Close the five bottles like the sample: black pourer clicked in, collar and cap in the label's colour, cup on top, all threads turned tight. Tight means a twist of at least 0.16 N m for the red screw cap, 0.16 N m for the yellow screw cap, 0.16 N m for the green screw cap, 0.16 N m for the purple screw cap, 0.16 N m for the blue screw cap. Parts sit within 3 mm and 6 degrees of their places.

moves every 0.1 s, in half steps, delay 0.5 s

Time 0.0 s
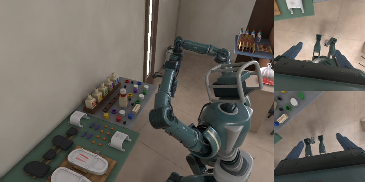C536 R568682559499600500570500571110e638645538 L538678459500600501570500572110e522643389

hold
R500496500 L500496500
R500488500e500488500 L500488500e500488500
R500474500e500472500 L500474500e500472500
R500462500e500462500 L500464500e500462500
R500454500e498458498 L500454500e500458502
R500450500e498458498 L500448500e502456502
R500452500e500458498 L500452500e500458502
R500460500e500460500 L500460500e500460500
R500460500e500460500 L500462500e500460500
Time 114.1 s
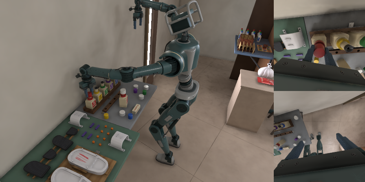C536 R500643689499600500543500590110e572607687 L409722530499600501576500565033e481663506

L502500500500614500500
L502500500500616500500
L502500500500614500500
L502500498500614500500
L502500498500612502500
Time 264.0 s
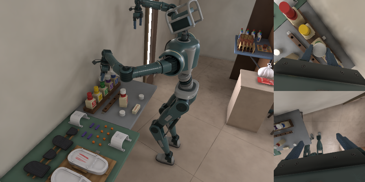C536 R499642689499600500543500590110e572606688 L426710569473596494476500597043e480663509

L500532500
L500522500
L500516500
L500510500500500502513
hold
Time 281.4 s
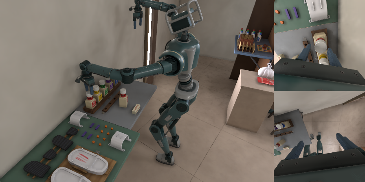C536 R499643689499600500543500590110e572606687 L415711527499600500431500572067e484663499

L555494477
L532500487
L515502494
hold
hold
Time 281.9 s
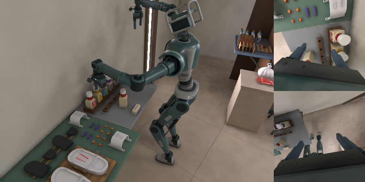C536 R500642689499600500543500590110e572606687 L437706517498600499430499572085e502661476

hold
hold
hold
hold
hold
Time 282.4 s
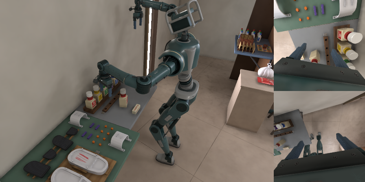C536 R500642689499600500543500590110e572606687 L443705514499600500430500572085e506661474

hold
hold
hold
hold
hold
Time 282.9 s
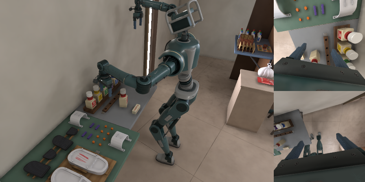C536 R499642689499600500543500590110e572606687 L443706514499600500430500572085e506661474

hold
hold
hold
hold
hold
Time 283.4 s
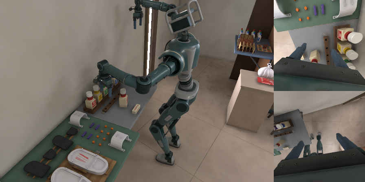C536 R499642689499600500543500590110e572606687 L443706514499600500430500572085e506661474

done
